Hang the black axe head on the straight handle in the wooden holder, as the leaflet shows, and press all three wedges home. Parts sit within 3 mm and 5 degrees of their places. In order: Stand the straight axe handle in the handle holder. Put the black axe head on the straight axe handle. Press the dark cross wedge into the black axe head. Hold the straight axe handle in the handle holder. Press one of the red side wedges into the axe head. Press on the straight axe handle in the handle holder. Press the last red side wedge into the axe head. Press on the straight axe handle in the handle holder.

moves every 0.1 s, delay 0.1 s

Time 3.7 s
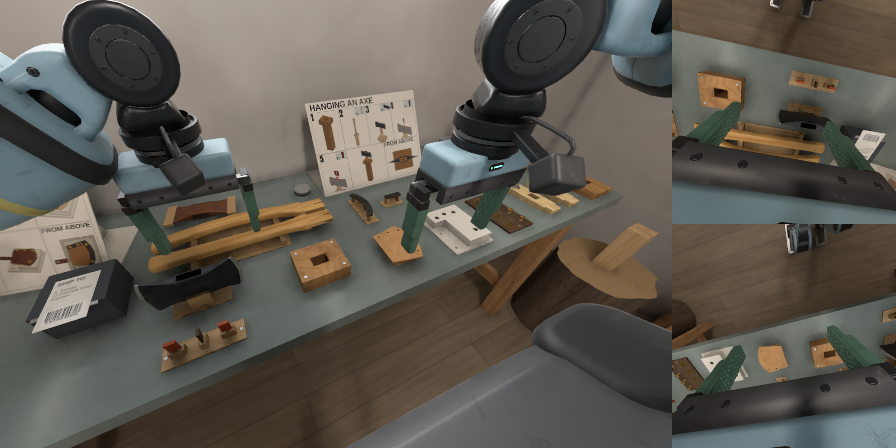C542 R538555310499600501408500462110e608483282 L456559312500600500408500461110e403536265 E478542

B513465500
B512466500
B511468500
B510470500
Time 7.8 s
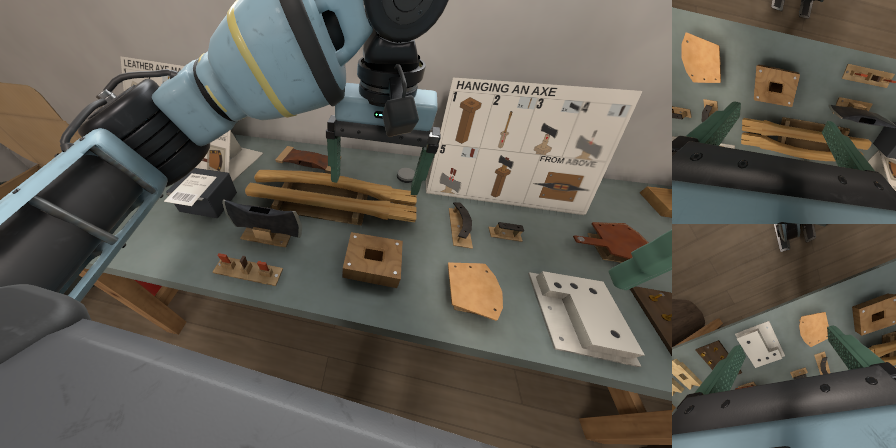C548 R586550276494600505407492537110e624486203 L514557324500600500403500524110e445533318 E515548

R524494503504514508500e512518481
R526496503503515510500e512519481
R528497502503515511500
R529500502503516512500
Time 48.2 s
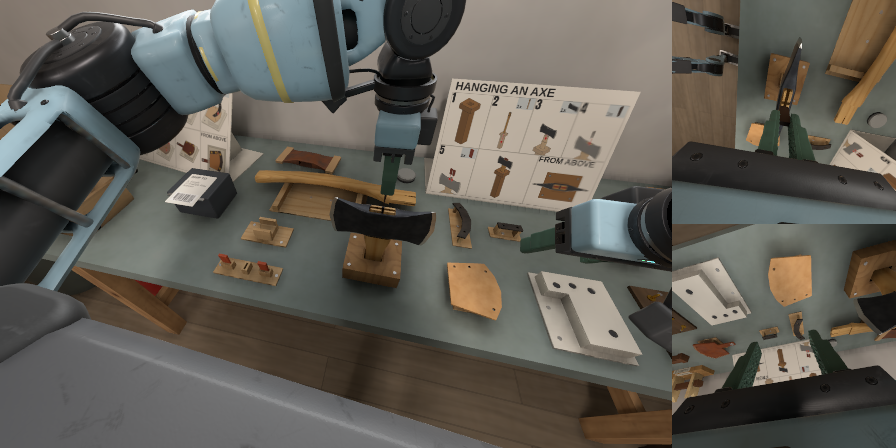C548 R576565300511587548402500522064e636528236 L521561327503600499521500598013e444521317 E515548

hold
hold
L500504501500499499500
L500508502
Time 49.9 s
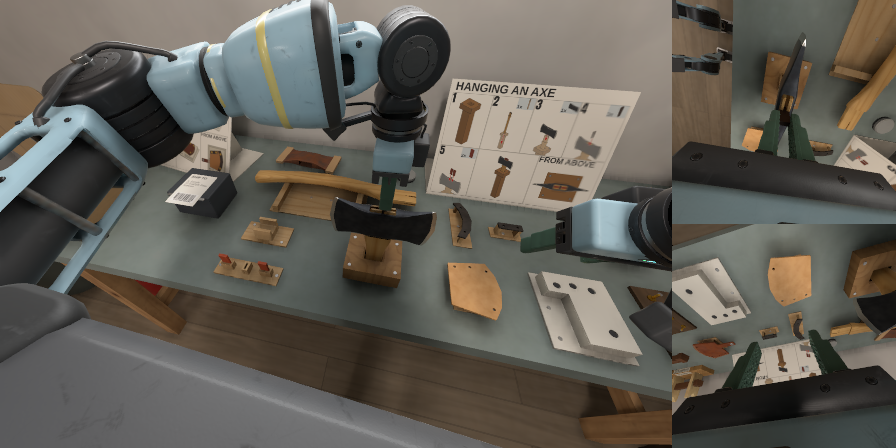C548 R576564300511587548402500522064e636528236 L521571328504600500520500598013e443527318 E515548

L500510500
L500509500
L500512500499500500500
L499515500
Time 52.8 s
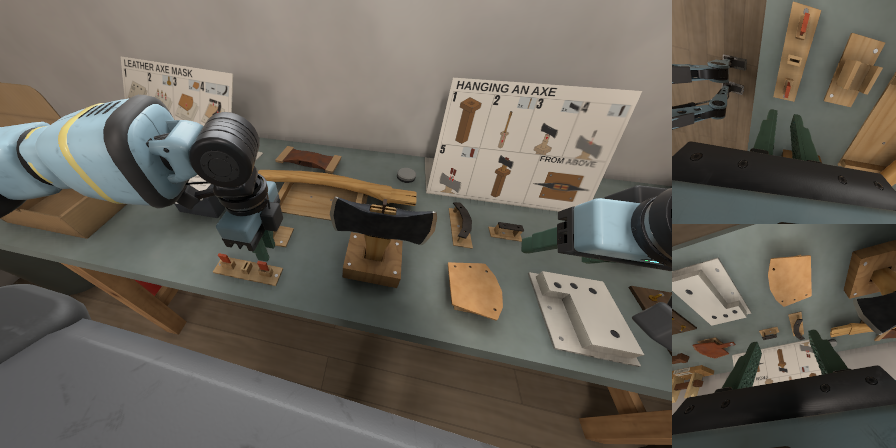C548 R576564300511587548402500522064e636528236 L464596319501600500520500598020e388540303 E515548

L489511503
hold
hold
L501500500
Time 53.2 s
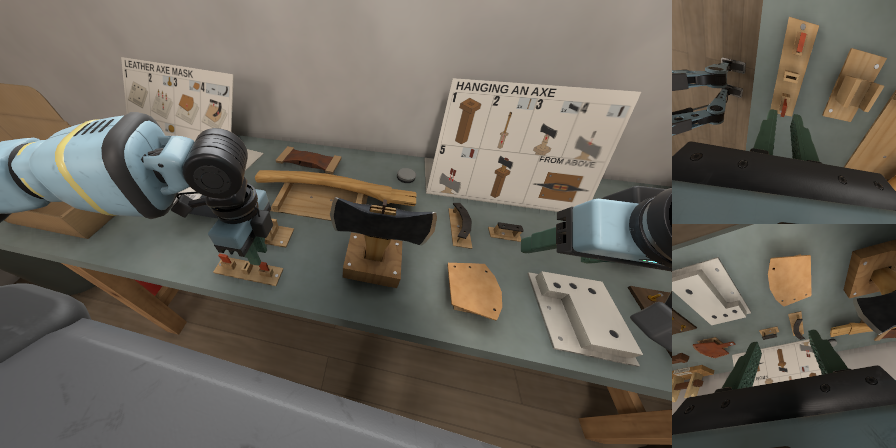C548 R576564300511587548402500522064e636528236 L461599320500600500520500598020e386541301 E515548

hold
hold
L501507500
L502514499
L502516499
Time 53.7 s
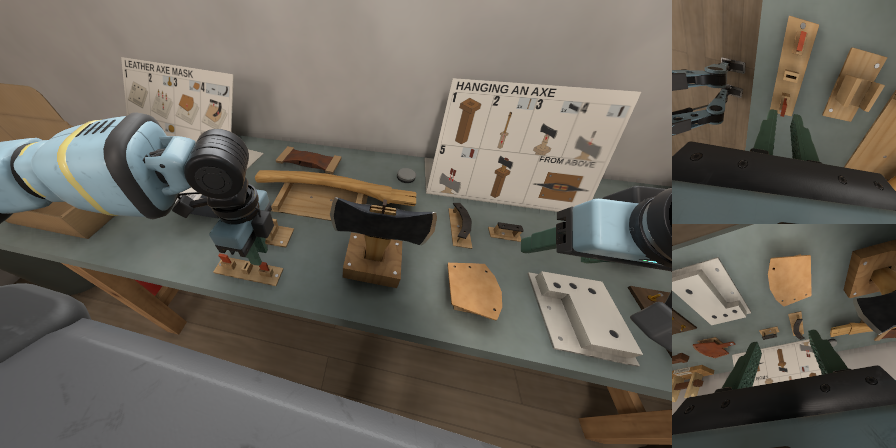C548 R576564300511587548402500522064e636528236 L462601319500600500520500598020e387542302 E515548

L501515500500500500496
L501514500
L500511500
L500506500
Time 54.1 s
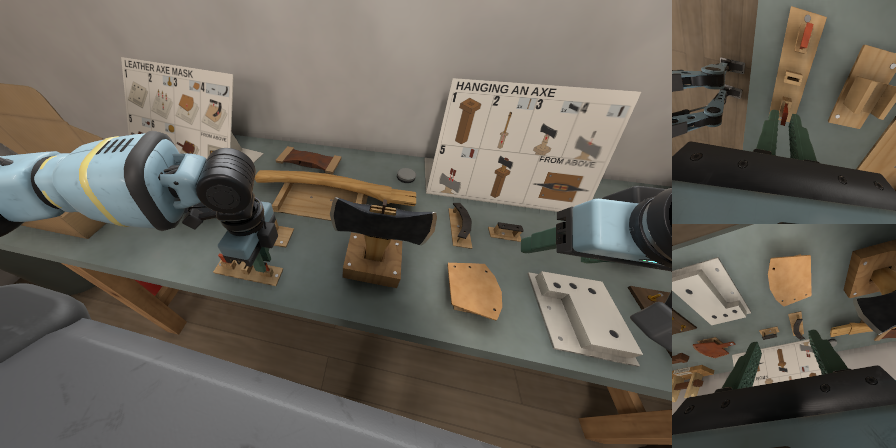C548 R576564300511587548402500522064e636528236 L462607319500600500520500598016e387545302 E515548

hold
hold
L500500500500500500485
hold
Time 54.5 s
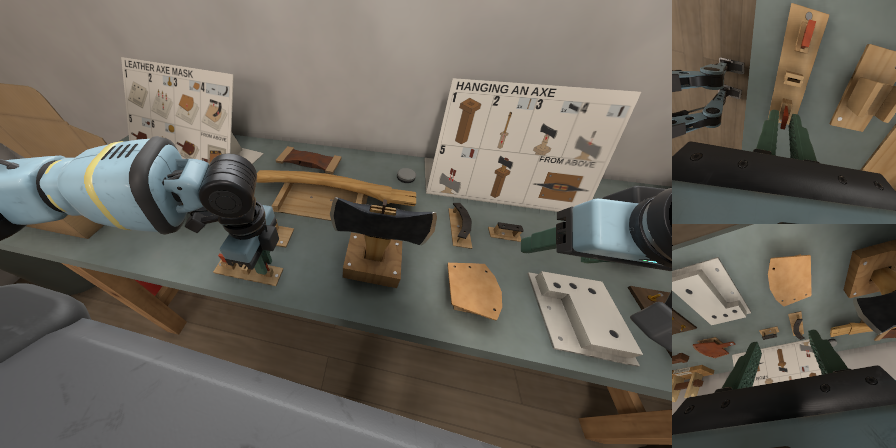C548 R576564300511587548402500522064e636528236 L462608319500600500520500598010e387545302 E515548

hold
hold
L500498500
L500485500
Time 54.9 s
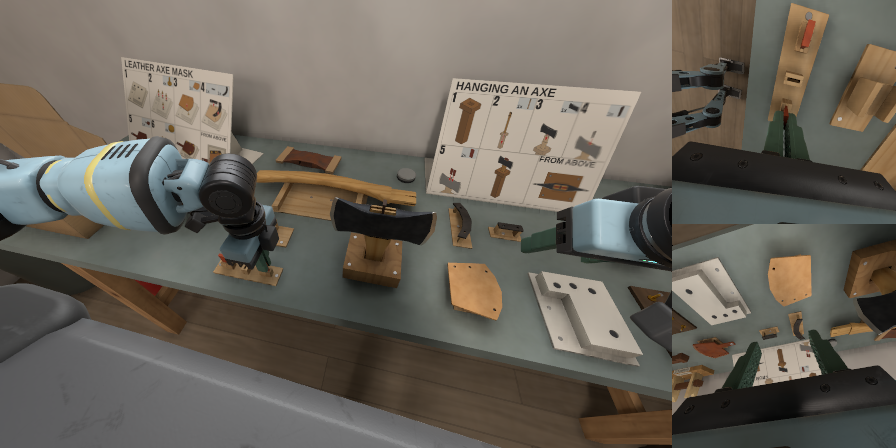C548 R576564300511587548402500522064e636528236 L462608319500600500520500598005e387545302 E515548

L500471500
L502462500
L505457501e505480504
L512456504e511478508
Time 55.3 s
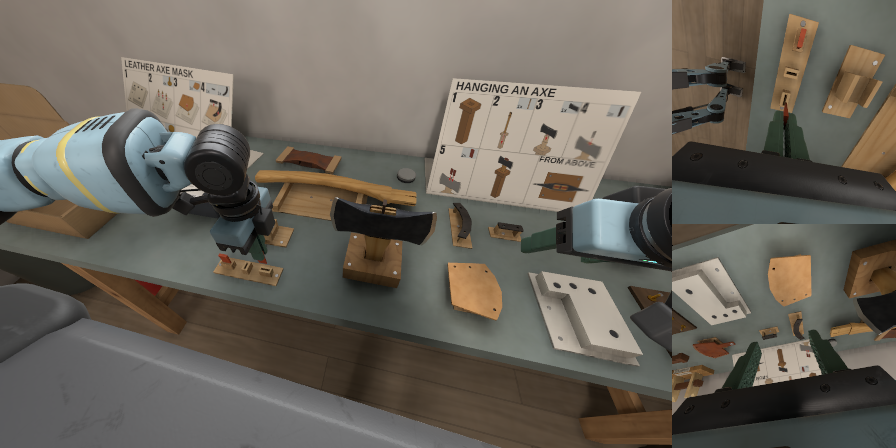C548 R576564300511587548402500522064e636528236 L463592319500600500520500598005e388539303 E515548

L519456507e519479512
L526458509499500501500e528481516
L531461510e534480517
L533461510e536479515
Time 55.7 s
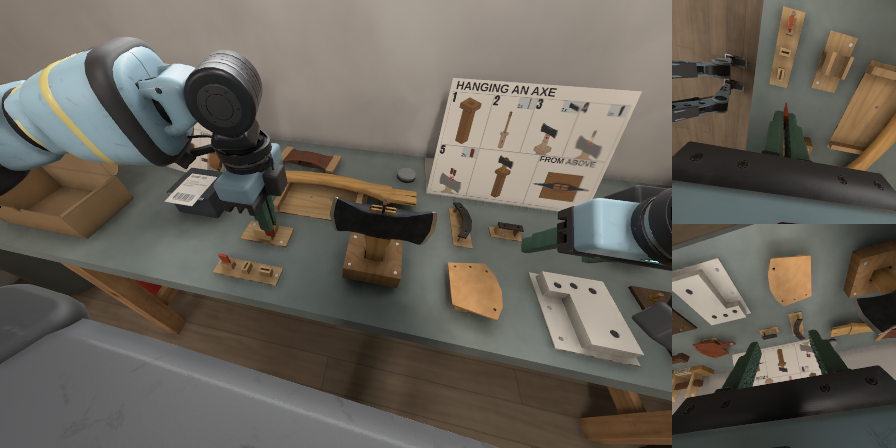C548 R576564300511587548402500522064e636528236 L474574323499600499520501598005e399529309 E515548

L534462510e535479512
L536466508e537479510
L541470507500501500500
L546479504
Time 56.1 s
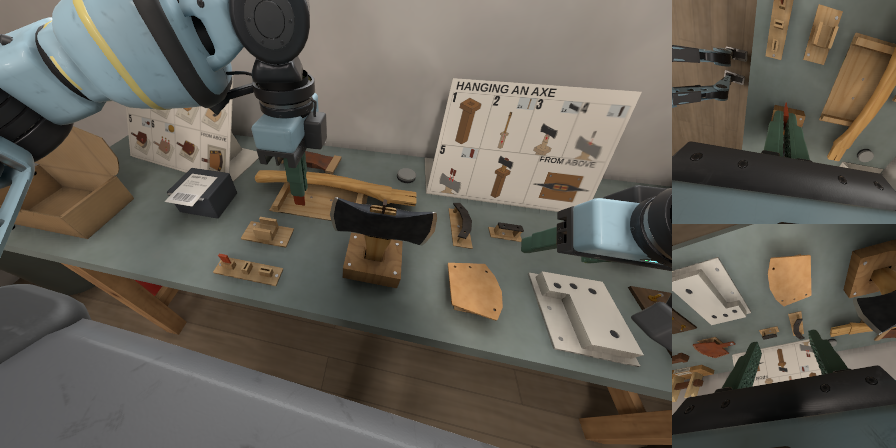C548 R576564300511587548402500522064e636528236 L490558327499600498521502598005e417520314 E515548

L550487501500500500500
L552495499
L551499498e548493500
L549501497e546494497
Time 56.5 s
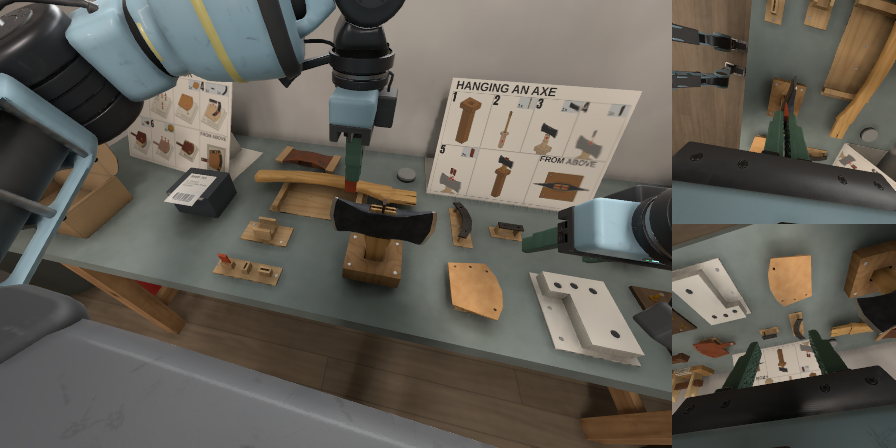C548 R576564300511587548402500522064e636528236 L512555327499600498521502598005e439517316 E515548

L545503497e542497496
L529509498
L513513500
L503510501
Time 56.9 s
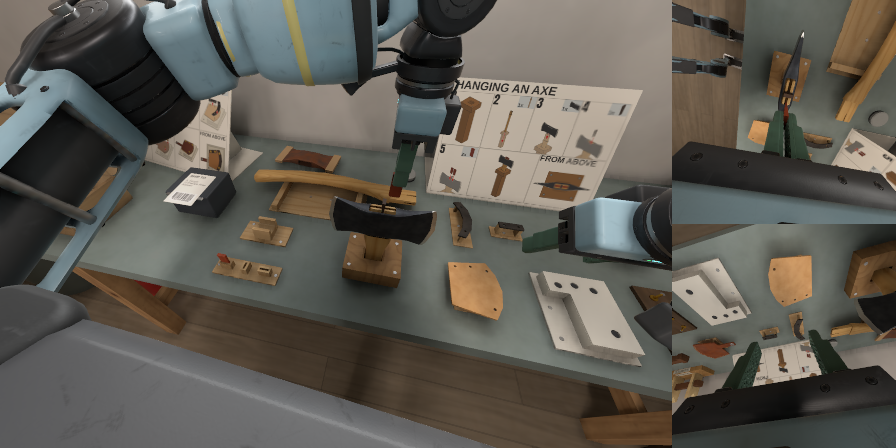C548 R576564300511587548402500522064e636528236 L525558326499600498521502598005e451517315 E515548

hold
hold
hold
L499505500
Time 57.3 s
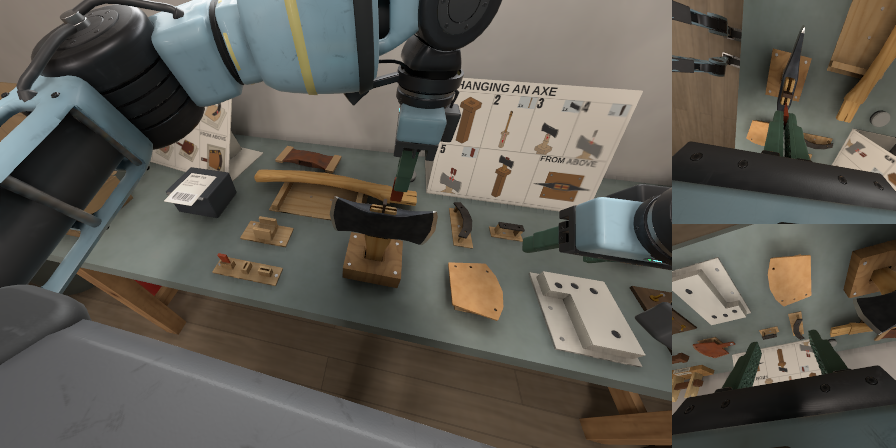C548 R576564300511587548402500522064e636528236 L526559326499600498521502598005e451518315 E515548

L498511501
L497512501499500500500
L498511501
L499510500
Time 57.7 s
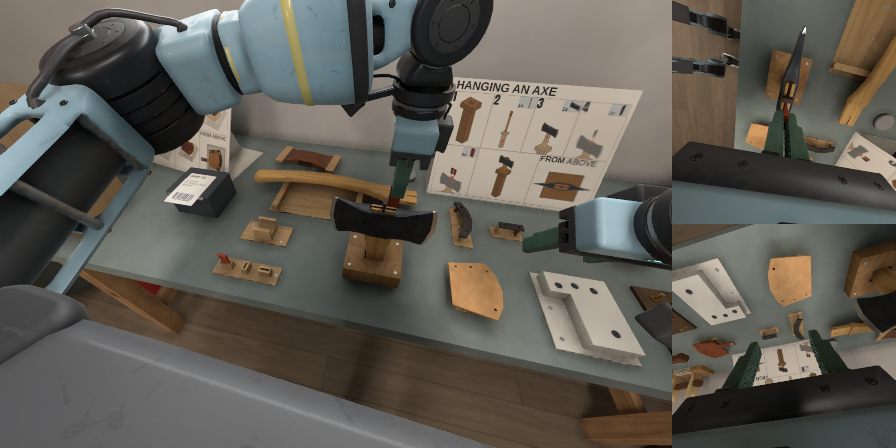C548 R576564300511587548402500522064e636528235 L525563326499600498521503598005e450520316 E515548

L499509500
L500505500
L500502500
hold
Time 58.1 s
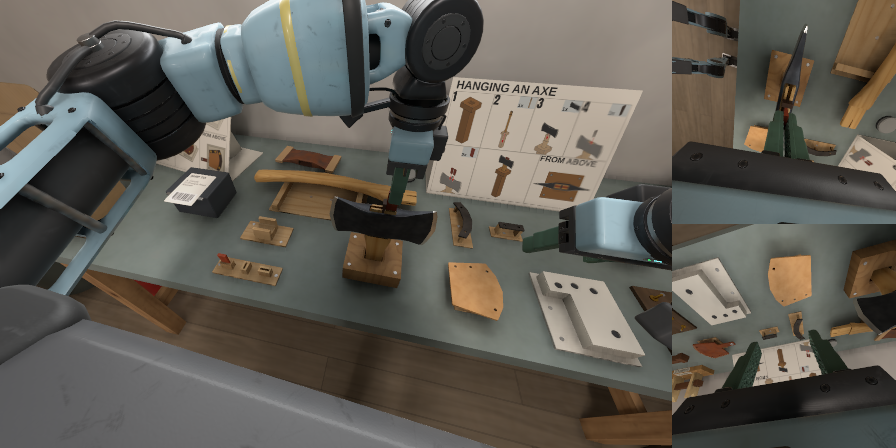C548 R576564300511587548402500522064e636528235 L525566326499600498521503598005e450522316 E515548

hold
L500506500
L500512500
L500514500
L500512500
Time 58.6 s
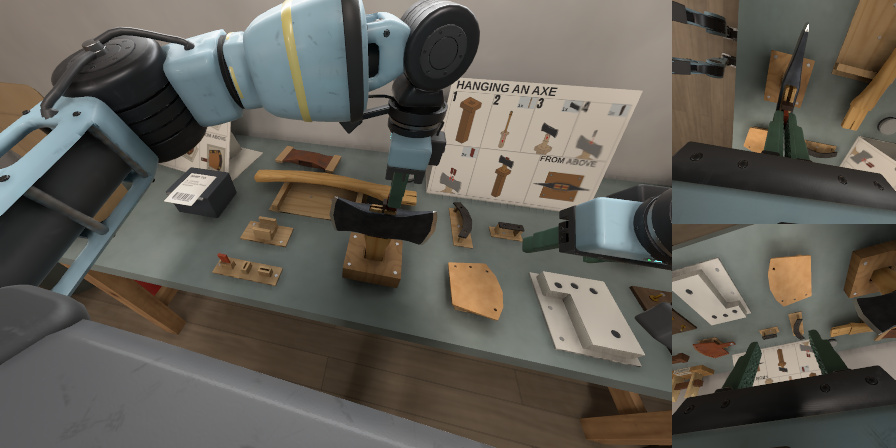C548 R576564300511587548402500522064e636528235 L525569326499600498521502598005e449524317 E515548

L500510500
L500508500
L500512500
L500515500
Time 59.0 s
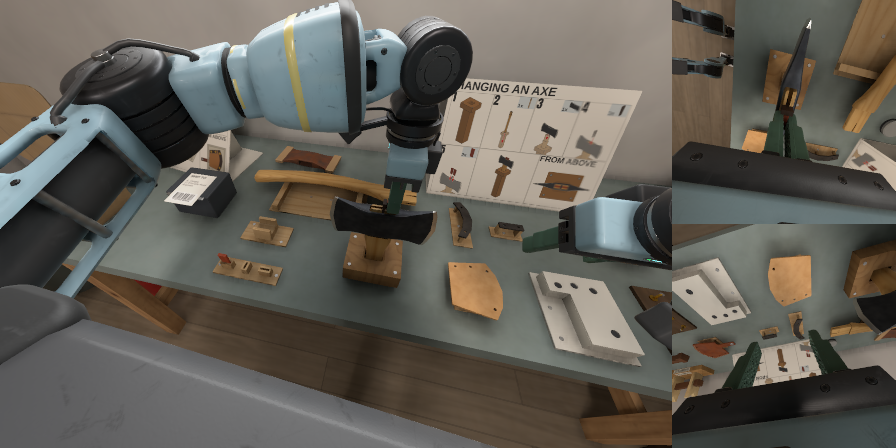C548 R576564300511587548402500522064e636528236 L525571326500600498521502598005e449525317 E515548

L499514501
L499514501
hold
hold
L499507500
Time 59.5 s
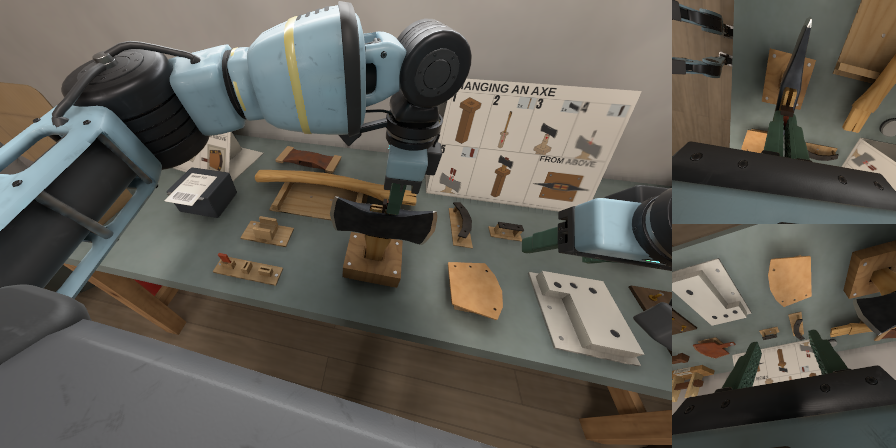C548 R576564300511587548402500522064e636528236 L525572327500600499521501598005e449525317 E515548

L499502500499500501510e500496499
L500500500e500497499
L500500500e501500500
hold
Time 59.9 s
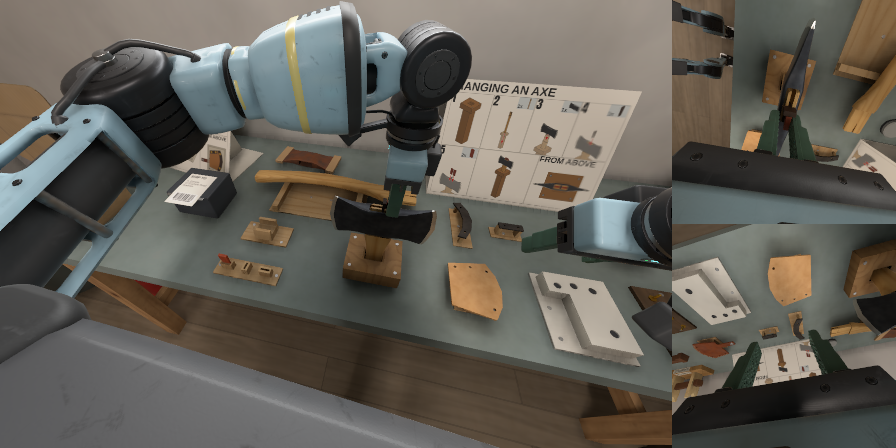C548 R576564300511587548402500522064e636528236 L525572326499600498521502598015e449525317 E515548

L500498500
L500485500
L497472500
L483475498
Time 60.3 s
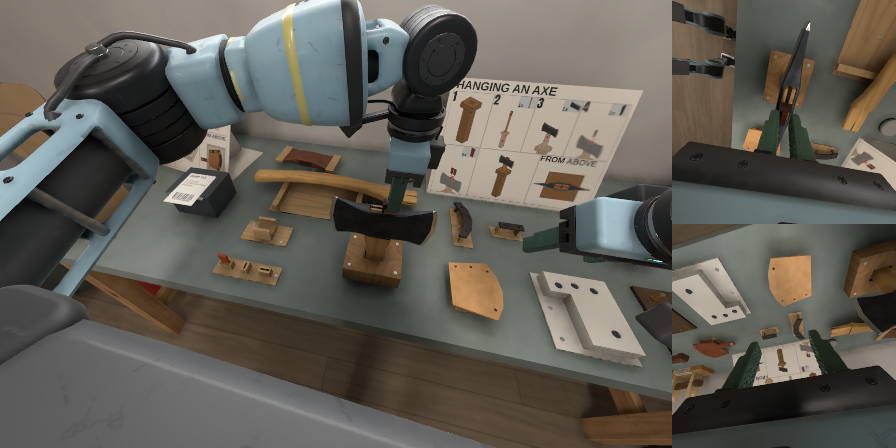C548 R576564300511587548402500522064e636527235 L524566326499600498521502598015e449522316 E515548

L467486497500500500503e466491501
L456501497
L451512497500500500500
L449518496500500500500
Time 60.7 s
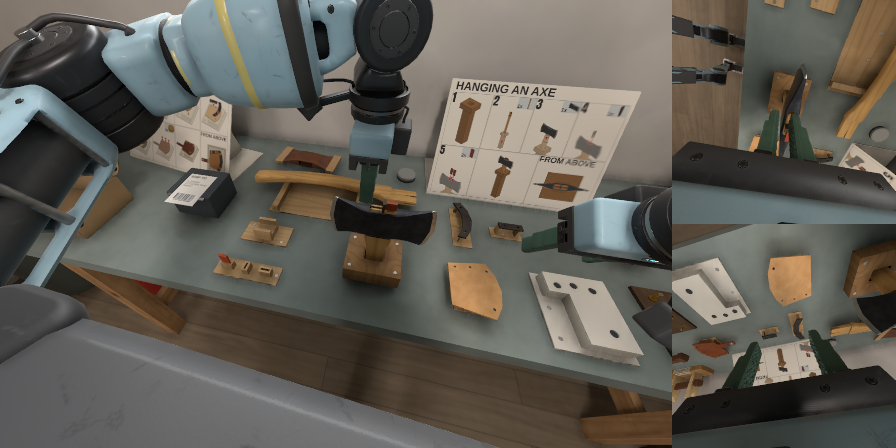C548 R576564300511587548402500522064e636528236 L507565325500600498521502598015e432522317 E515548

L451516496
L450517496500500500500e450510491
L450517496e450509487
L450517496e451511484
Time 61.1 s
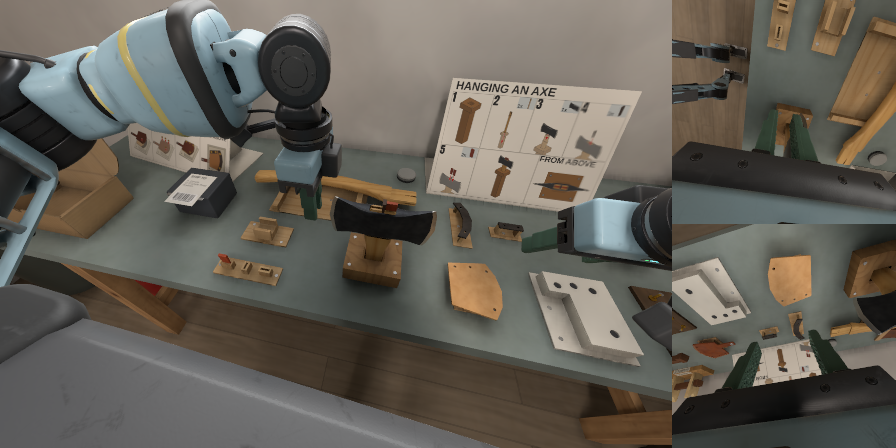C548 R576564300511587548402500522064e636528236 L485572323500600499521501598018e409527313 E515548

L451517496500500500500e454512481
L451518496501500500503e454513477
L451518497e455512473
L452523499e458513471
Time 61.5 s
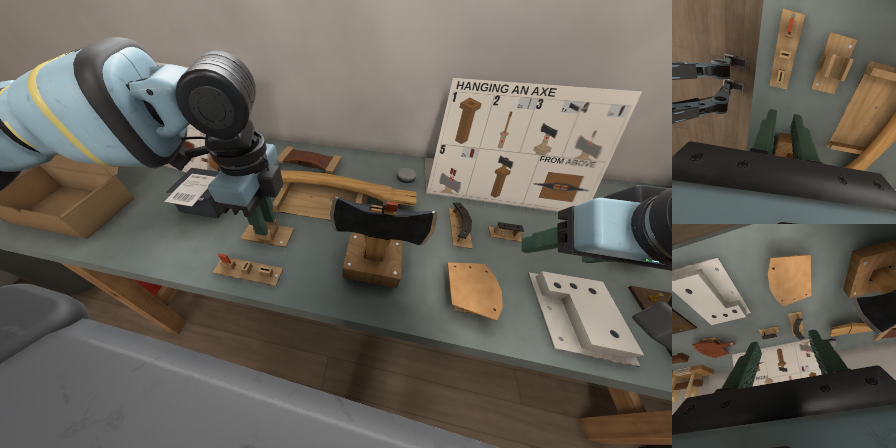C548 R576564300511587548402500522064e636528236 L463580321500600500521500598021e388533303 E515548

L455526502
L460530506
L463533507
L471529507
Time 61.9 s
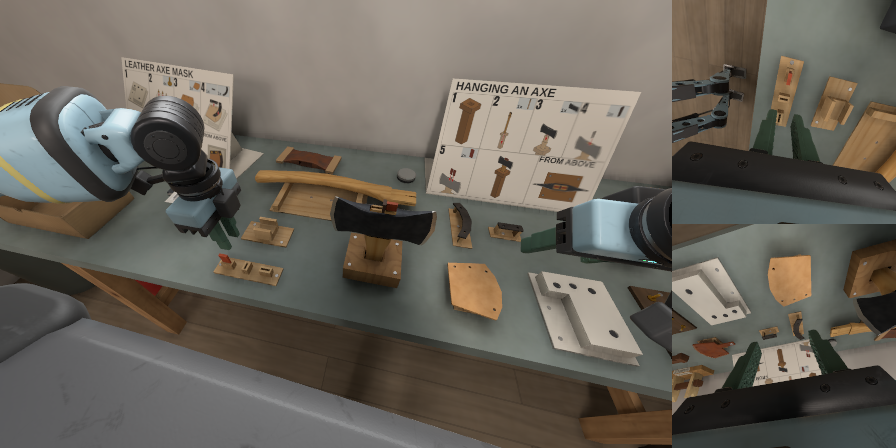C548 R576565300511587548402500522064e636528236 L445593323500600500521500598021e375539291 E515548

L480520505
L490511503
hold
hold
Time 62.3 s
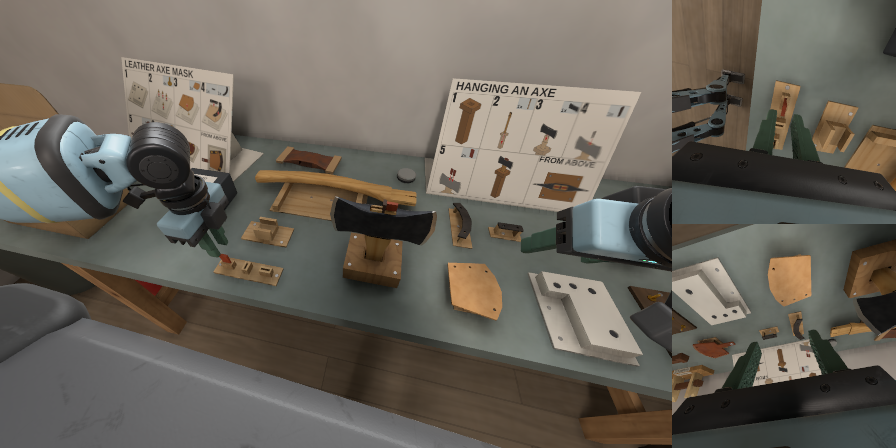C548 R576564300511587548402500522064e636528236 L439599324500600500521500598021e372541287 E515548

hold
hold
L499506500500499500500
L498513500500499499497
L497516500
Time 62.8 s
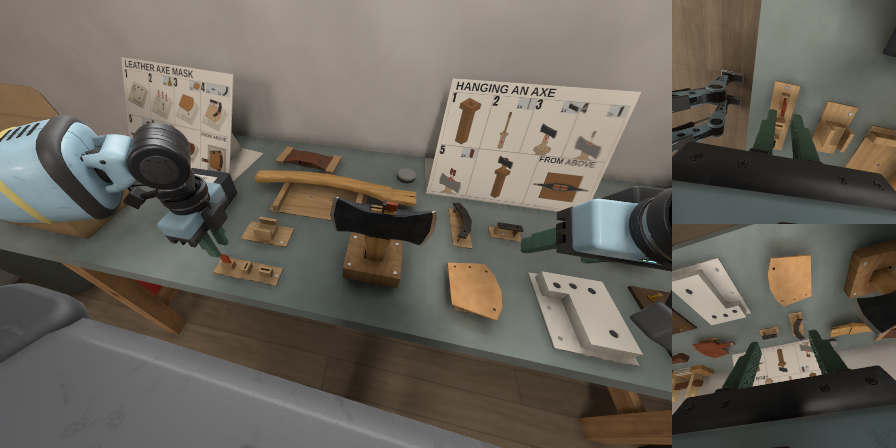C548 R576564300511587548402500522064e636528236 L439601324500600500520500598021e372542287 E515548

L498514500
L500513500
L501511500
L500507500
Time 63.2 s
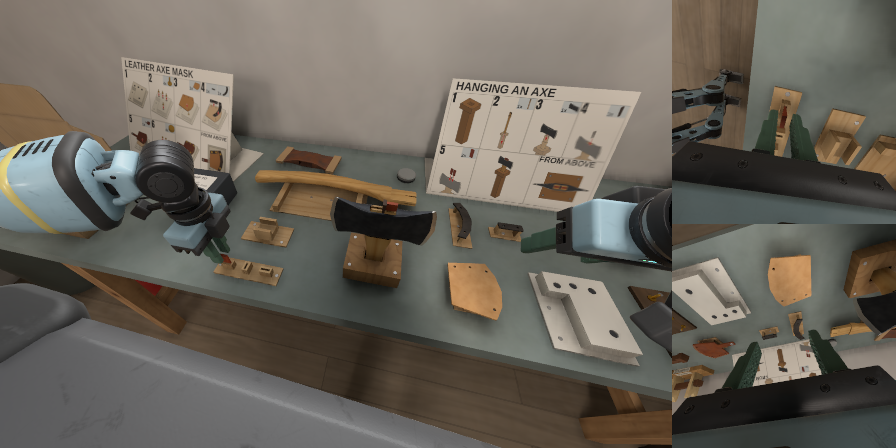C548 R576564300511587548402500522064e636528236 L439607324501600500520500598018e372544287 E515548

hold
hold
hold
L500500500500500500482
hold
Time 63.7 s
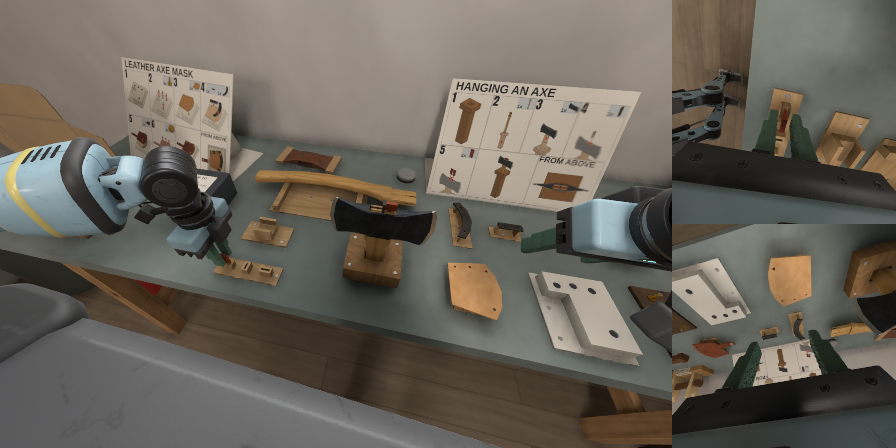C548 R576564300511587548402500522064e636528236 L438608324501600500520500598018e371544287 E515548

hold
hold
L500492500
L500478500
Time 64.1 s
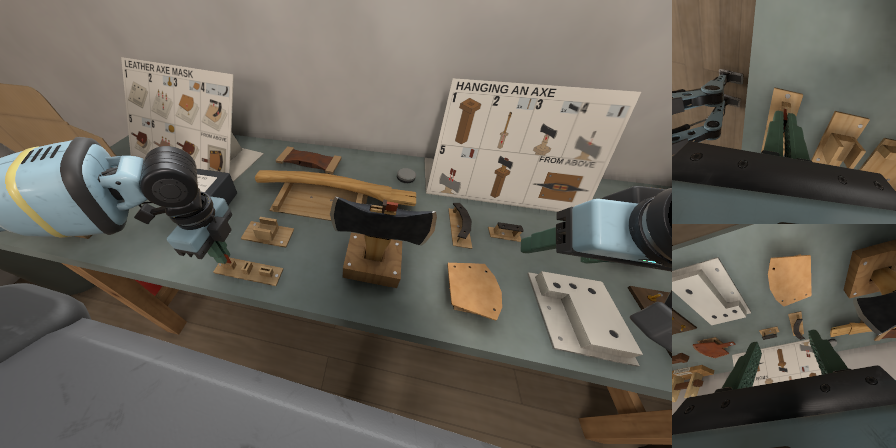C548 R576564300511587548402500522064e636528236 L438608324501600500520500598005e371544287 E515548

L501466500
L504460500e502486503
L511459500e507484509
L521461501
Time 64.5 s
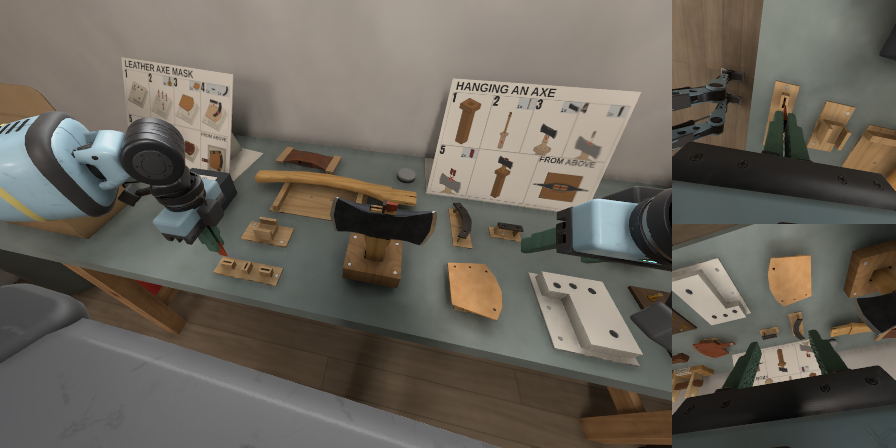C548 R576564300511587548402500522064e636528236 L440592324501600500520500598005e372538288 E515548

L530465502
L538470503499500501500
L542472503
L543472503
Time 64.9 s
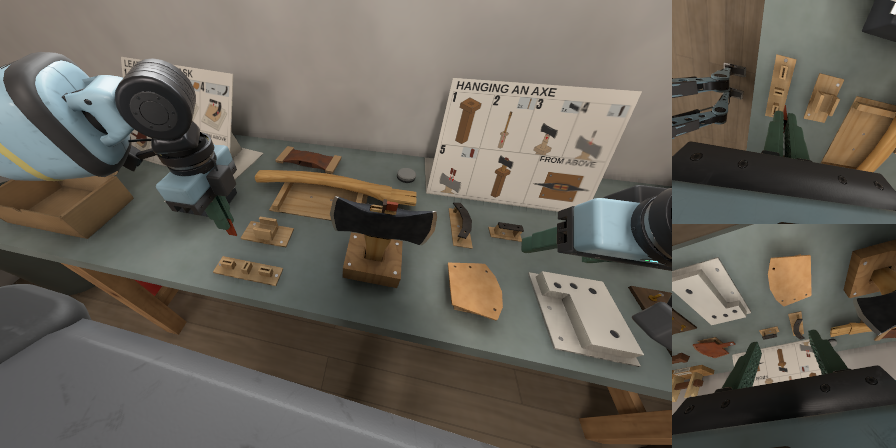C548 R576564300511587548402500522064e636528236 L454577325500600499520501598005e385532300 E515548

L542473503e537481523
L542473503
L542473503
L543474503499501500500
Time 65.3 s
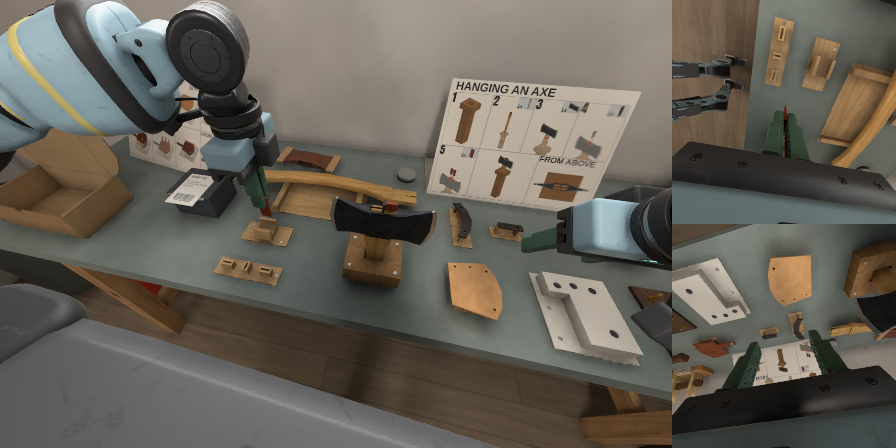C548 R576564300511587548402500522064e636528236 L473565327500600499520501598005e402525310 E515548

L544477503
L547482502e545486511
L548488501e546486508
L550493500e548490506
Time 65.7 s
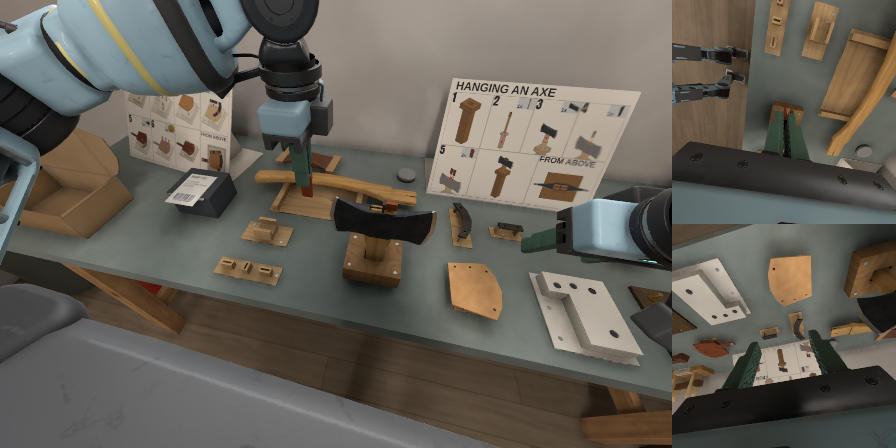C548 R576564300511587548402500522064e636528236 L493556328500600498521502598005e422518315 E515548

L549498500e547495504
L548500500e545496501
L536505500
L519512500
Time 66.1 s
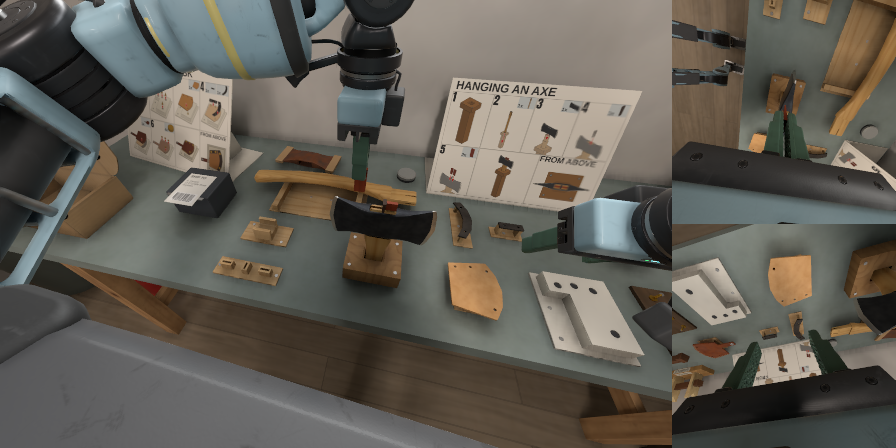C548 R576564300511587548402500522064e636528236 L514555328500600498521502598005e441516316 E515548

L505513500
hold
L499501500
hold
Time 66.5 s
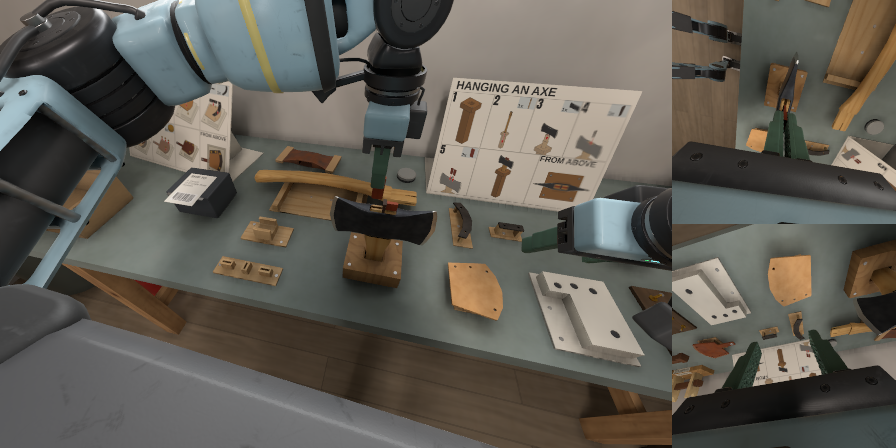C548 R576564300511587548402500522064e636528236 L517559328500600498521502598005e442518316 E515548

hold
L501506501
L501511501
L501513501
